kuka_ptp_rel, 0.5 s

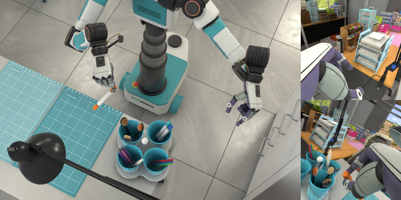R joints 49 13 -31 127 33 -90 35, 501 48 294, 21 40 -89, 84 39 38, 0, tips 14 37 122, 18 62 122, 7 33 70, -8 29 64, -17 31 56. L joints 32 57 34 114 50 -102 62, 462 517 408, 58 -33 -75, -57 -82 -7, 24, tips 15 -18 122, 16 -77 123, 7 -36 86, -9 -31 78, -19 -32 71. Torso joints 344. Camera 1072 454 1603, -40 -17 -90, -44 90 3

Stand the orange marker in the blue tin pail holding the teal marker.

R: PTP_REL {A1 13.64, A2 -3.81, A3 -15.42, A4 -5.85, A5 -7.09, A6 5.48, A7 34.08}
L: PTP_REL {A1 -0.17, A2 -0.14, A3 0.14, A4 -0.05, A5 -0.07, A6 0.09, A7 -0.15}
L: GRIP(23.0)
